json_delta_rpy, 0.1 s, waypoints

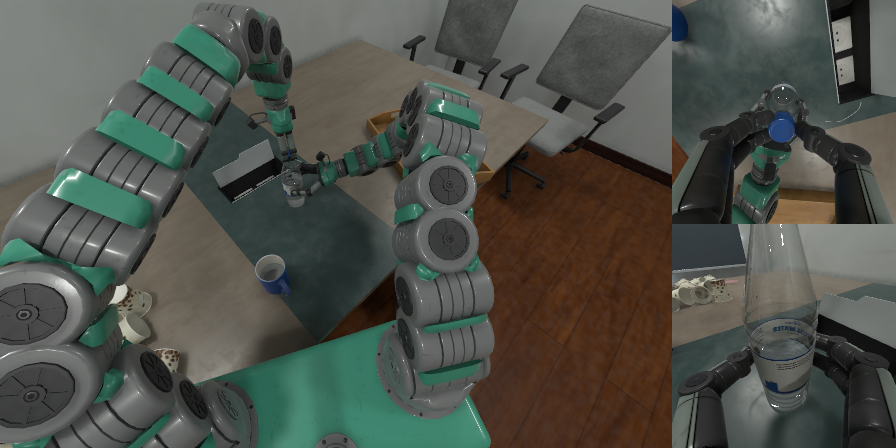R 649 -66 838, 10 96 -26, 99 -11 0, 53, tips 0 -36 145, 12 35 146, -12 35 146. L 650 -59 968, 0 0 -100, 99 11 0, 21, tips 0 19 145, 12 -18 146, -12 -20 146. Camera 19 -21 1481, 55 -17 -82, -29 -96 0

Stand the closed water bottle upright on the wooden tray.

{"right": {"position": {"x": 0.0, "y": -0.3, "z": -0.2}, "rotation": {"roll": 0.4, "pitch": -0.2, "yaw": 0.6}, "grip": 0.31, "thumb": {"thumb_x": 0.0, "thumb_y": 26.2, "thumb_z": -7.6}, "index": {"index_x": 0.0, "index_y": -20.4, "index_z": -4.6}, "middle": {"middle_x": 0.0, "middle_y": -20.6, "middle_z": -4.6}}, "left": {"position": {"x": -0.2, "y": 0.4, "z": -0.2}, "rotation": {"roll": 0.0, "pitch": 0.0, "yaw": -7.3}, "grip": 0.05, "thumb": {"thumb_x": 0.0, "thumb_y": -24.0, "thumb_z": -11.5}, "index": {"index_x": 0.0, "index_y": 17.4, "index_z": -6.8}, "middle": {"middle_x": 0.0, "middle_y": 19.9, "middle_z": -7.3}}}
